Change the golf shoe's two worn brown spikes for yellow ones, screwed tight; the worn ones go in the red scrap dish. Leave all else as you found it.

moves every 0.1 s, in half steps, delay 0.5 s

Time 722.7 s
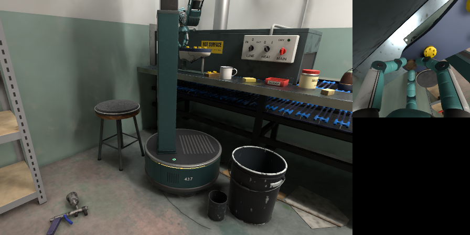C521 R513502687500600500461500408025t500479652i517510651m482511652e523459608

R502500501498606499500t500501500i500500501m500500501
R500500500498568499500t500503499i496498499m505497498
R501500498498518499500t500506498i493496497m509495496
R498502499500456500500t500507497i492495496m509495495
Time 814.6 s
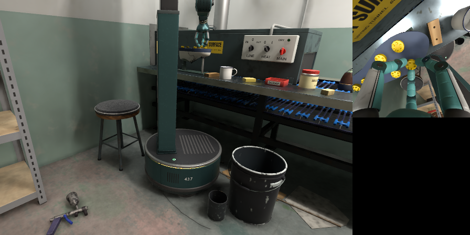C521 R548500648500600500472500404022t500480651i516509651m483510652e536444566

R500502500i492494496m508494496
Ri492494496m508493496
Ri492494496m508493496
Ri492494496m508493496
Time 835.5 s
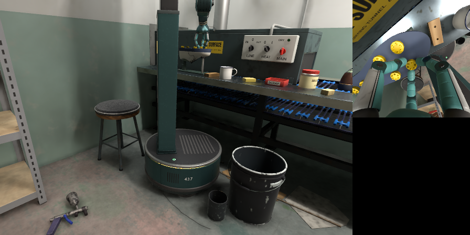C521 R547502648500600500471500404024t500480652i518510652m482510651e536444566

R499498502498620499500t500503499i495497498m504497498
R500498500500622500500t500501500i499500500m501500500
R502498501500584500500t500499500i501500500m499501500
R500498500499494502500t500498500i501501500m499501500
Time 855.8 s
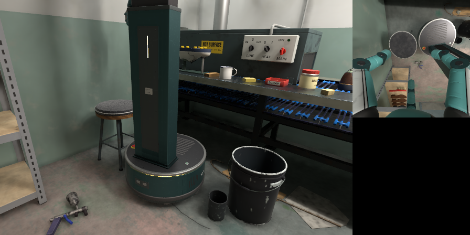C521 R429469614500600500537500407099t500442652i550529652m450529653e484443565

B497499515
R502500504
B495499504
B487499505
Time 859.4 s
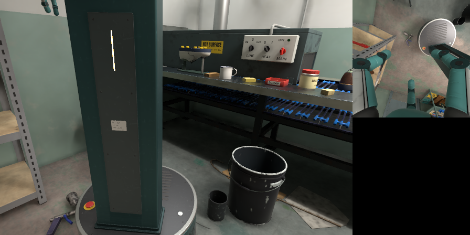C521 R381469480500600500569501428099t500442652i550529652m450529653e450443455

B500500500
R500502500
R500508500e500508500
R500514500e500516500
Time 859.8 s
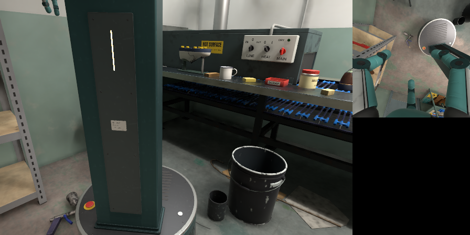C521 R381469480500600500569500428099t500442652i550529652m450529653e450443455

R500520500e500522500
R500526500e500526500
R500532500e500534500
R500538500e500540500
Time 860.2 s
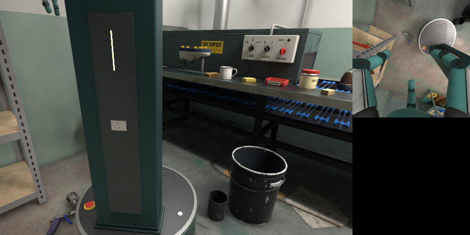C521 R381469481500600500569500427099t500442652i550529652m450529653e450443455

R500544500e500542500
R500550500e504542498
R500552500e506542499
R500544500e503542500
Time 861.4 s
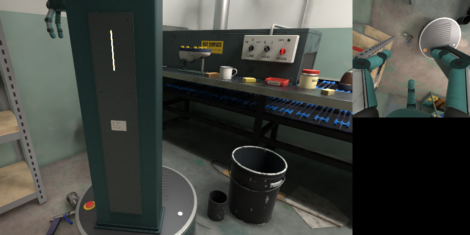C521 R381493481500600500569500428099t500442652i550529652m450529653e451465455

R500540500e500542500
R500542500e500542500
R500542500e500542500
R500542500e500542500
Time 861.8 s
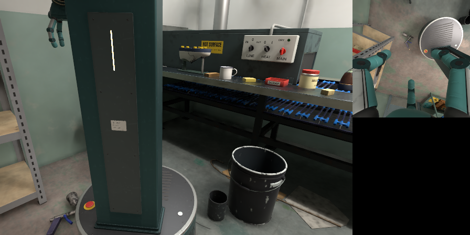C521 R381501480500600500569500428099t500442652i550529652m450529653e451474455

R500540500e500542500
R500540500e500542500
R500542500e500542500
R500542500e500542500
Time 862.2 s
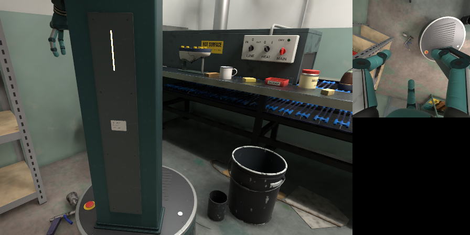C521 R381510480500600500569500428099t500442652i550529652m450529653e451483455

R500542500e500542500
R500540500e500542500
R500542500e500542500
R500540500e500542500
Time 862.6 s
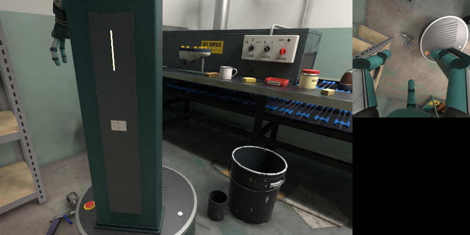C521 R381519480500600500569500427099t500442652i550529652m450529653e451492455

R500542500e500542500
R500540500e500542500
R500542500e500542500
R500542500e500542500
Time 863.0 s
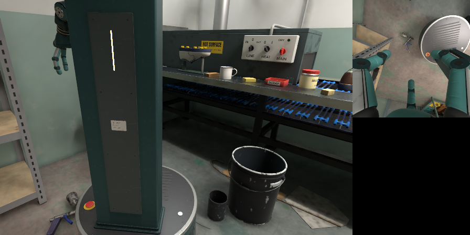C521 R381528480500600500569500427099t500442652i550529652m450529653e451501455

R500542500e500542500
R500542500e500542500
R502542501e503542500
R502540501e500542500
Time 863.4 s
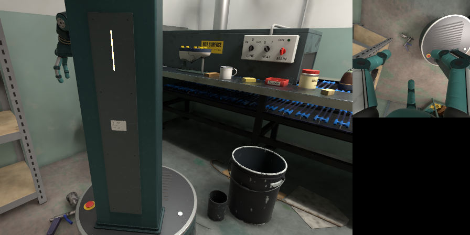C521 R381537480500600500569500427099t500442652i550529652m450529653e451510455

R500540500e500542500
R498542499e500542500
R500542500e500542500
R500542500e500542500
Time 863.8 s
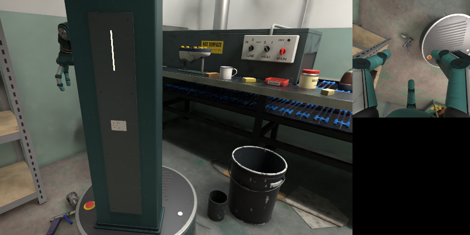C521 R381547480500600500569500428099t500442652i550529652m450529653e451519455

R500542500e500542500
R500538500e500542500
R500532500e497542500
R500526500e494538501
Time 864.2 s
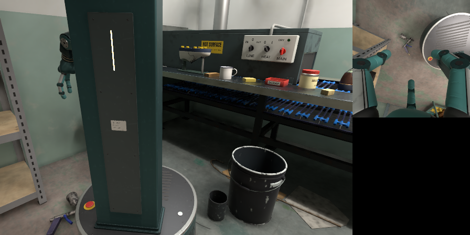C521 R381555481500600500569500428099t500442652i550529652m450529653e451528455

R500520500e497526500
R500512500e500514500
R500506500
hold
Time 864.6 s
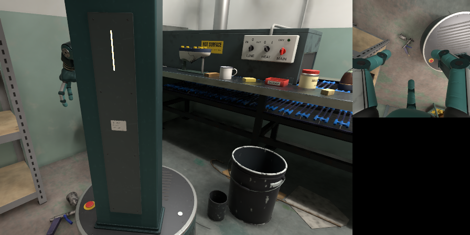C521 R381564481500600500569500428099t500442652i550529652m450529653e451537455

hold
hold
R501506498e500506500
R501514498e500514500
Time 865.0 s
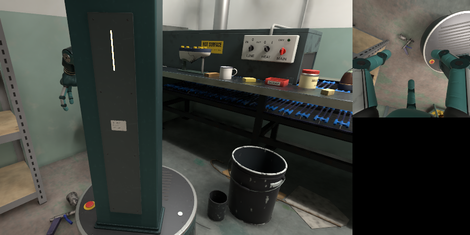C521 R381568481500600500569500428099t500442652i550529652m450529653e450543455

R500522500e500522500
R500528500e500528500
R500534500e500534500
R500540500e500540500
R500546500e503542500
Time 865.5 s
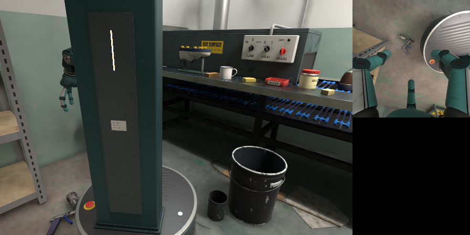C521 R381570480500600500569500427099t500442652i550529652m450529653e450543455

R500552500e506542499
R500550500e506542499
R500544500e500542500
R500542500e500542500
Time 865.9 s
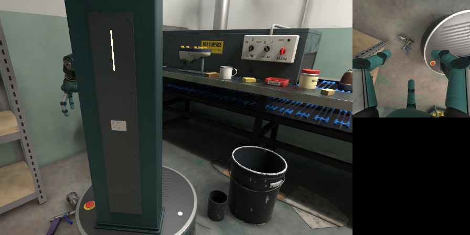C521 R381576480500600500569500428099t500442652i550529652m450529653e450549455

R500542500e500542500
R500542500e500542500
R500540500e500542500
R500540500e500542500
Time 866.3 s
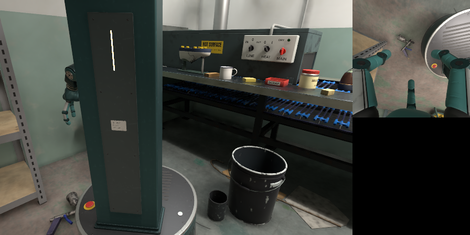C521 R381587480500600500569500428099t500442652i550529652m450529653e451558455

R500540500e500542500
R500542500e500542500
R500542500e500542500
R500540500e500542500
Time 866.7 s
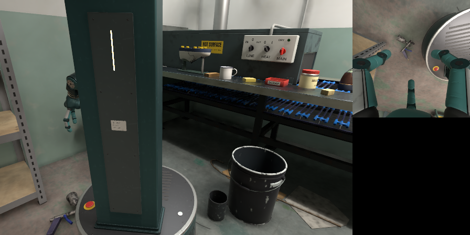C521 R381596480500600500569500428099t500442652i550529652m450529653e451567455

R500542500e500542500
R500542500e500542500
R500542500e500542500
R500540500e500542500
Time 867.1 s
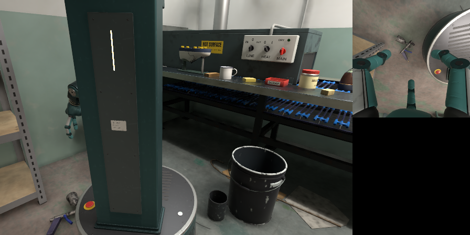C521 R381605480500600500569500428099t500442652i550529652m450529653e451576455

R500542500e500542500
R500542500e500542500
R500544500e500542500
R500542500e500542500
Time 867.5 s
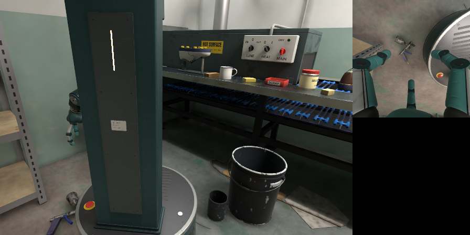C521 R381613480500600500569500428099t500442652i550529652m450529653e451585455

R500542500e500542500
R500540500e500542500
R500540500e500542500
R500540500e500542500
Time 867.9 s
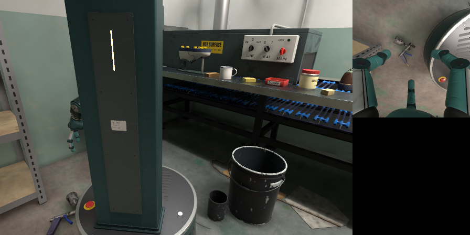C521 R381623480500600500569500428099t500442652i550529652m450529653e451594455

R500544500e500542500
R500542500e500542500
R502542501e500542500
R500540500e500542500
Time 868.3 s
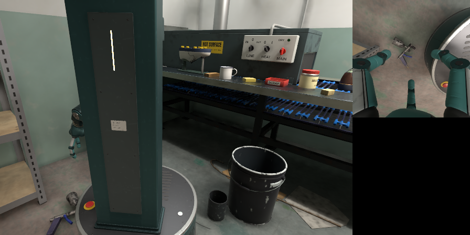C521 R381632480500600500569500427099t500442652i550529652m450529653e451603455

R500542500e500542500
R500542500e500542500
R500542500e500542500
R500540500e500542500
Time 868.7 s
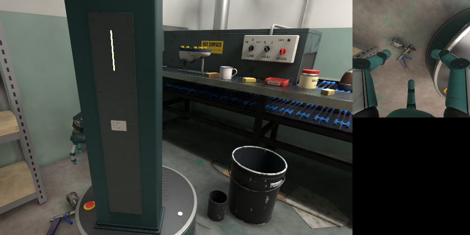C521 R381641480500600500569500428099t500442652i550529652m450529653e451612455

R500534500e496540502
R500526500e494538501
R500518500e496526502
R500510500e499512502
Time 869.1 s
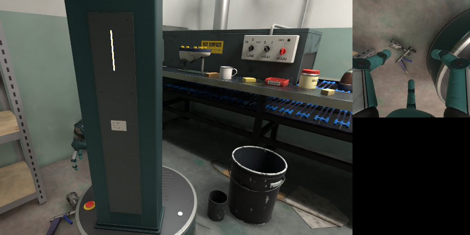C521 R381649480500600500569500428099t500442652i550529652m450529653e451621455

hold
hold
R489518502
R479536502
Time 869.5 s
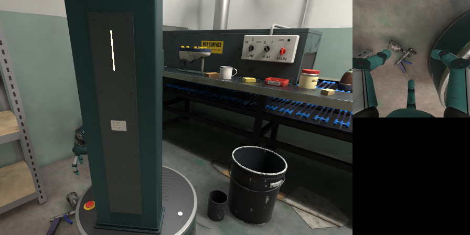C521 R381657480500600500569501427099t500442652i550529652m450529653e450630455

R469548502
R463554503
R456562505500498500500
R452570504
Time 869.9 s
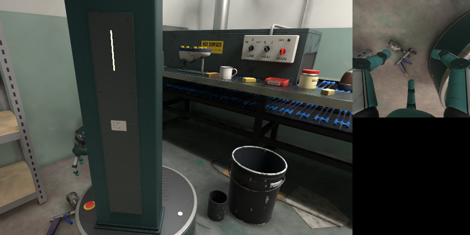C521 R381657481499600500569501427099t500442652i550529652m450529653e450631455

R449576505
R448578506
R449580505500498503500
R452582504
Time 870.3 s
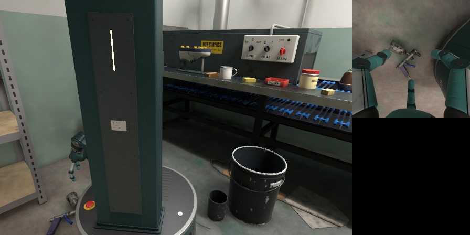C521 R374668481500600500569500428099t500442652i550529652m450529653e448631456

R462582504
R470580503
R482574501
R490564500
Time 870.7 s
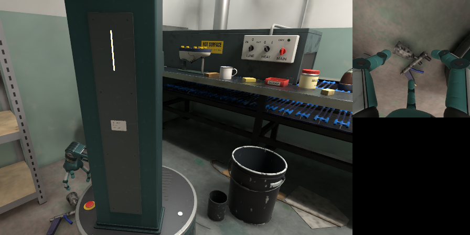C521 R363684482501600500570499428099t500442652i550529652m450529653e441629457

R496554499500500500500
R497544500
R499534502
R500524500
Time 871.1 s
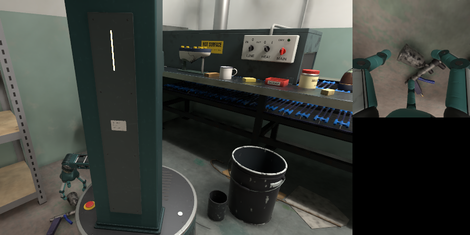C521 R355702483500600500570500429099t500442652i550529652m450529653e431626459

R500514500
hold
hold
Rt500504500i497499500m502499500
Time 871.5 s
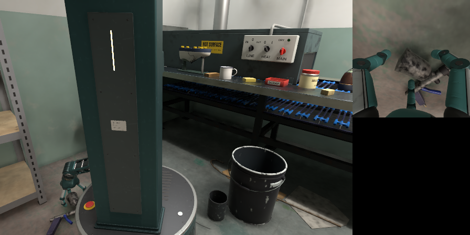C521 R354713483501600500570499429099t500442652i550529652m450529653e423622460

Rt500509500i493496500m507496500
Rt500512500i489494500m510494500
Rt500511500i489494500m510494500
Rt500511500i490494500m510494500
Rt500511500i490494500m510494500
